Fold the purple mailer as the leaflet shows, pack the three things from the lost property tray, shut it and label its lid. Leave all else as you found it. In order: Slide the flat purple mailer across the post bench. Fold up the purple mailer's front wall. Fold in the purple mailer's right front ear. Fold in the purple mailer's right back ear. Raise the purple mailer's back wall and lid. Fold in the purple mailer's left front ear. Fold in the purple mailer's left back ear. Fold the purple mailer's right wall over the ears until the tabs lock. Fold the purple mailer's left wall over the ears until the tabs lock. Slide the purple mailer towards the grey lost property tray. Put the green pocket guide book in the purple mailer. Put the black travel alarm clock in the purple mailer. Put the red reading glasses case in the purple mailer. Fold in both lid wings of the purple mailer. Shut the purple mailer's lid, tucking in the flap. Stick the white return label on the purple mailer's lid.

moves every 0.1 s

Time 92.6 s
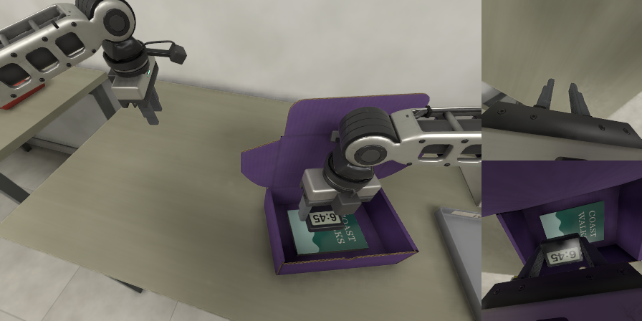C550 R540609304501600500600499508069e608538287 L453583355500599517499517401030e402543296 E500550

R492531500
R500529500
R501525500
R501520500
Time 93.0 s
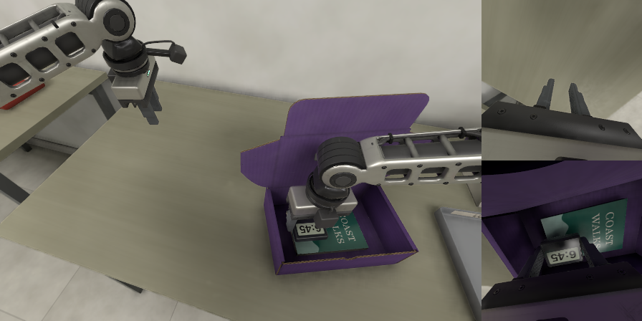C550 R538620304500600500600500508069e604545289 L452583355500599517499517401030e402543296 E500550

R501515500
R500508500
hold
hold
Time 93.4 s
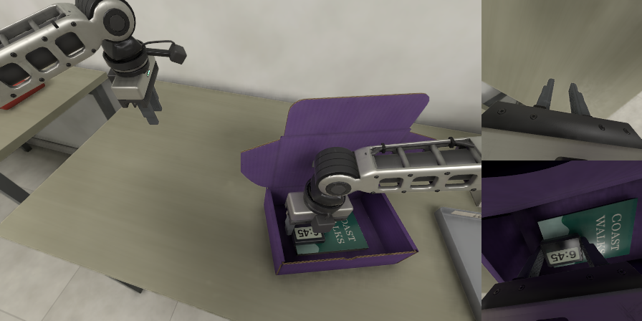C550 R538626304500600500600500508069e604547289 L452583355500599517499517401030e402543296 E500550

R500500500500500500510
R500500500500500500508
R500496500
R500478500
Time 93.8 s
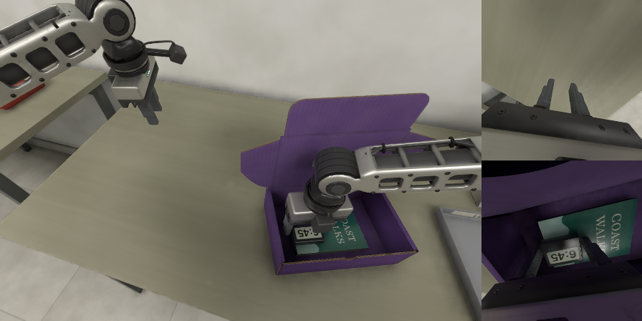C550 R538625304500600500600500508077e604547289 L452583355500599517499517401030e402543296 E500550

R502459500
R509451498500498500500e516473492
R519454494500495500495e521472484
R533466490500492500500
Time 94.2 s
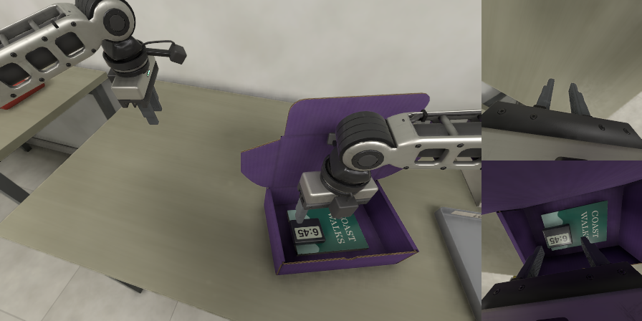C550 R542606303500600500599500511072e610537285 L453583355500599517499517401030e402543296 E500550

R545480488500489500500
R551493486499487500500
R552500485499487500500
R553503485500487500500
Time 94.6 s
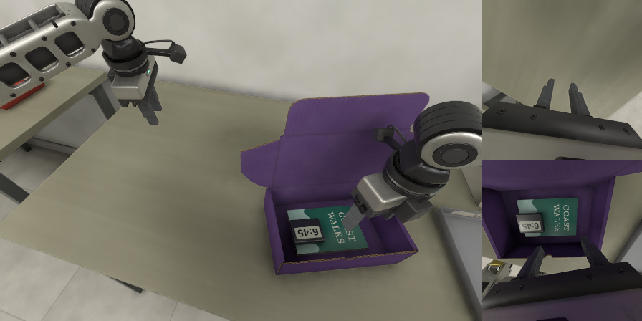C550 R563601297499600500596501529072e625533262 L452583355500599517499517401030e402543296 E500550

R553504486500487499500
R553504486500487499500
R553504486500487499500
R553503486500487499500
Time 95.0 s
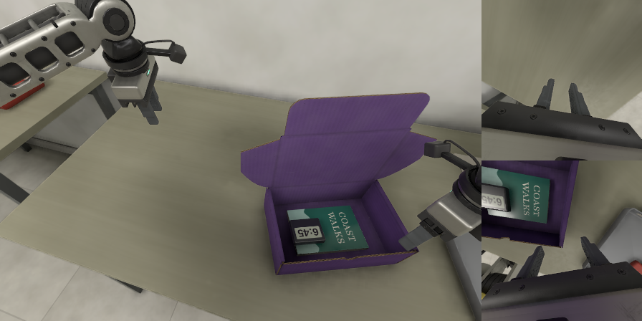C550 R583602291500600500590500544072e630532236 L452583355500599517499517401030e402543296 E500550

R553503486500487500500
R552504486500486500500e495499458 Le500499500
R552504486500486499500e494500465
R553504486500487499500e493499471
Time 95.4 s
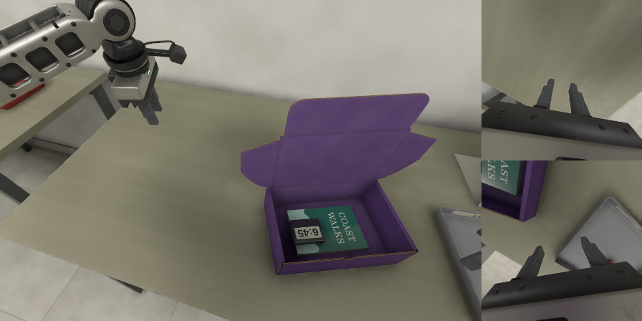C550 R608604284500600500578500563072e628531217 L452583355500599517499517401030e402543296 E500550

R553504485500487499500e494499477
R552503485500487500500e495500482
R552503486500486500500
R553503486500486499500
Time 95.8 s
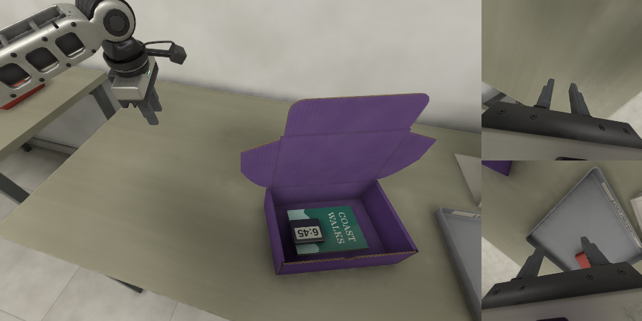C550 R632606278499600500564500577072e625530209 L452583355500599517499517401030e402543296 E500550

R553504486500487499500
R552505486500487499500
R551508486500487499500e503504505
R547516487500488500500e505506511
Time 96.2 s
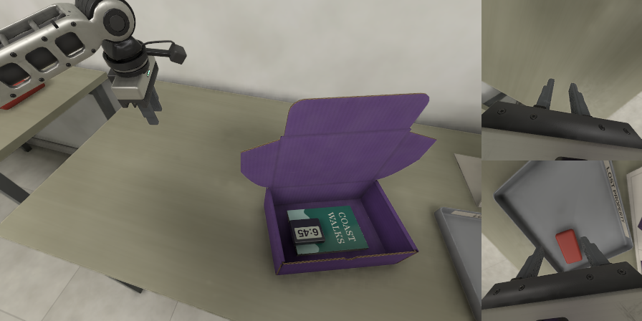C550 R652607272500600500550500587072e625530209 L452583355500599517499517401030e402543296 E500550

R540522490500489500500e505506516 Le500500500
R525517494
R509507498500498499500
R500502500
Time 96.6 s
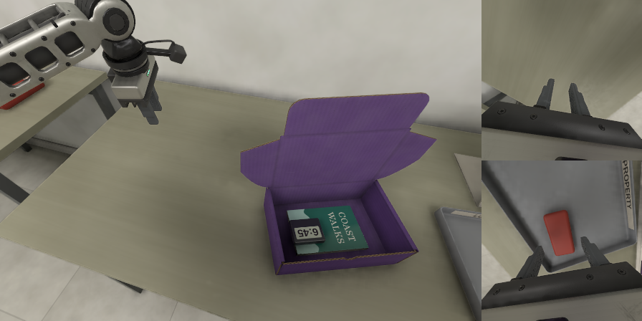C550 R666614268499600500539500592072e627532214 L452583355500599517499517401030e402543296 E500550

hold
hold
hold
R498515499
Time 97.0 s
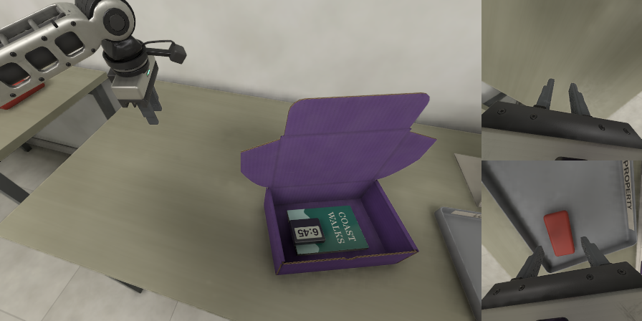C550 R665615268500600500539500592072e627532214 L452583355500599517499517401030e402543296 E500550

R497530499
R498533500
R500527501
R500515500
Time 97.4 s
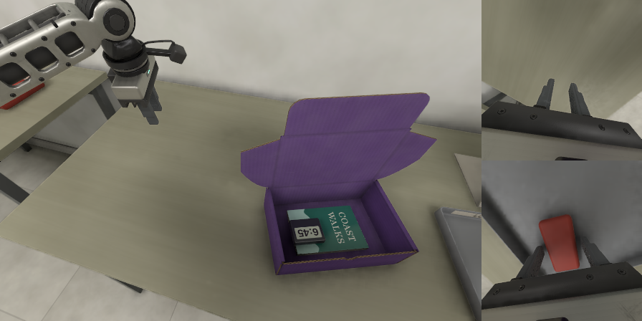C550 R665628268500600500539500592072e628533220 L452583355500599517499517401030e402543296 E500550

hold
hold
R500500500500500500471
hold
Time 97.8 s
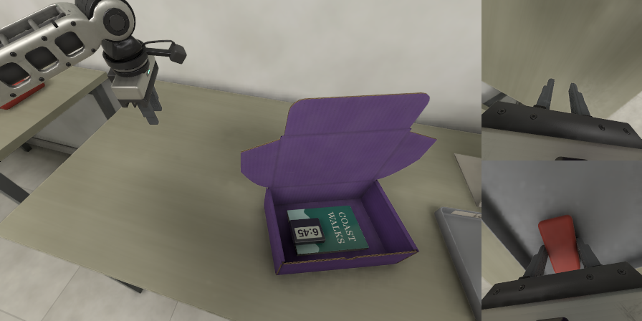C550 R665629268500600500539500592054e629533221 L452583355500599517499517401030e402543296 E500550

hold
hold
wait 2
R492481503500498500500
R482464506501497500500
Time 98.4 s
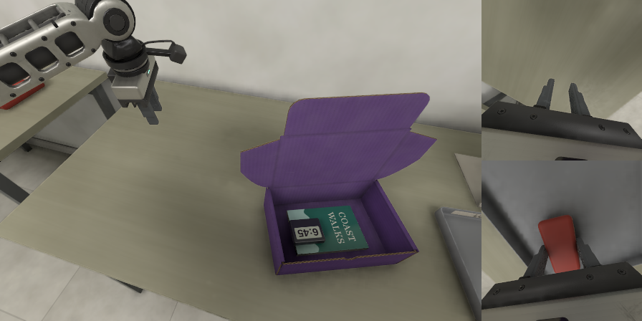C550 R662623269500600501537500593054e628532218 L452583355500599517499517401030e402543296 E500550

R470464509501495500500
R460475512501493500500e494498481
R454486515501492500500e496500488
R452492515502492500500e499499494
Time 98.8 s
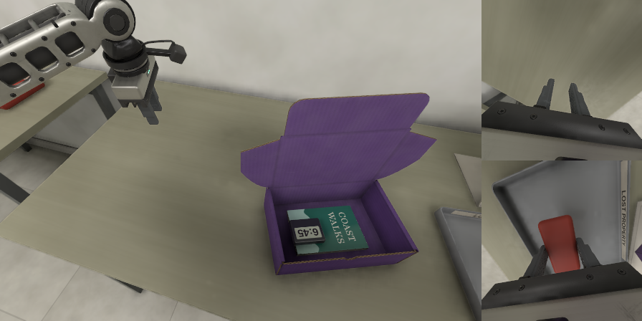C550 R645614275500600502528498596054e626531210 L452583355500599517499517401030e402543296 E500550

R451495515502492501500e500499499
R451495514501491501500e501500503
R451492513500490502500e503500506
R452489511499491503500e503500509
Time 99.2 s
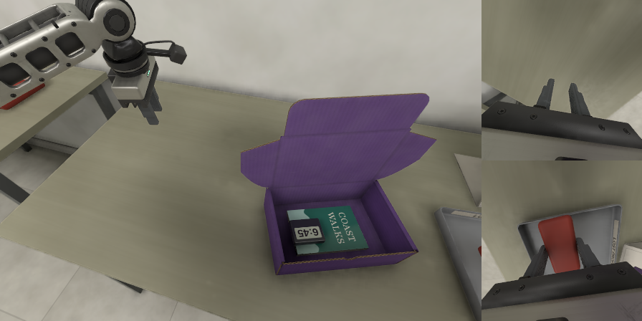C550 R626611280499600504516496599054e626530211 L452583355500599517499517401030e402543296 E500550

R453489513499492502500e505501515
R453490516499493501500
R453491518498495501500
R453491519499496500500
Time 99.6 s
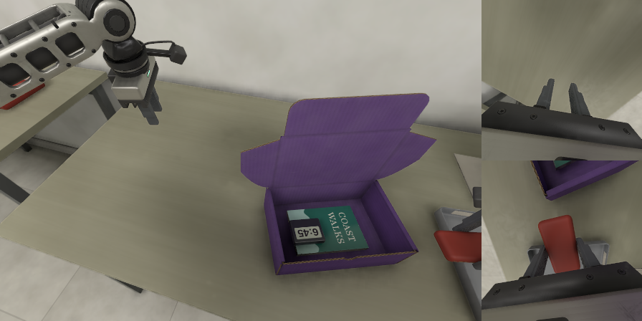C550 R606607287497600501506499600054e629531220 L452583355500599517499517401030e402543296 E500550

R454492519500496500500
R454493519500496499500
R454494520499496499500
R454495521499496499500
